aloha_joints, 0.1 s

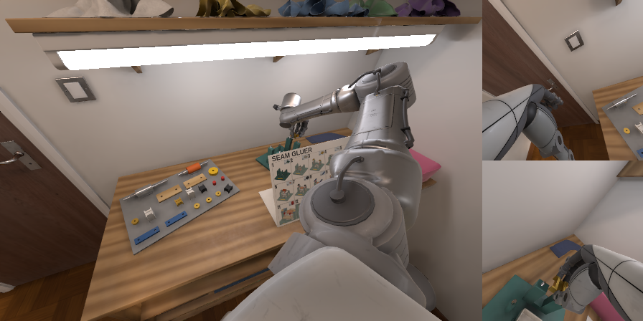R joints 62 98 -97 88 64 -65 115, 471 -817 164, -1 -3 -100, -10 -99 3, 21, tips 16 32 133, 26 69 135, 7 70 136, -12 63 131. L joints 82 57 -49 119 69 -99 74, 632 148 439, 0 0 -100, -100 0 0, 104, tips 9 10 133, 25 -112 135, 6 -113 135, -11 -113 131. Torso joints 747. Base. Head -44 41. Camera 114 -61 654, 54 -52 -66, -70 -72 0
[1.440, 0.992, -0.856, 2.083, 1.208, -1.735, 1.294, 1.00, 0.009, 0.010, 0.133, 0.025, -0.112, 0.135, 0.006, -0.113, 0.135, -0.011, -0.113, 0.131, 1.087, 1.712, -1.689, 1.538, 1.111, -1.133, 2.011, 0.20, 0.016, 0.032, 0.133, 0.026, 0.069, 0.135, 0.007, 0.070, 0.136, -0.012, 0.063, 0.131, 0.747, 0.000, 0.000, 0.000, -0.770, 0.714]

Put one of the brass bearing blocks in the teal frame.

[1.439, 0.993, -0.856, 2.084, 1.207, -1.735, 1.294, 1.00, 0.009, 0.010, 0.133, 0.025, -0.112, 0.135, 0.006, -0.113, 0.135, -0.011, -0.113, 0.131, 1.058, 1.699, -1.696, 1.528, 1.096, -1.101, 2.033, 0.06, 0.019, 0.064, 0.120, 0.023, 0.049, 0.128, 0.006, 0.057, 0.131, -0.012, 0.064, 0.131, 0.747, 0.000, 0.000, 0.000, -0.770, 0.714]
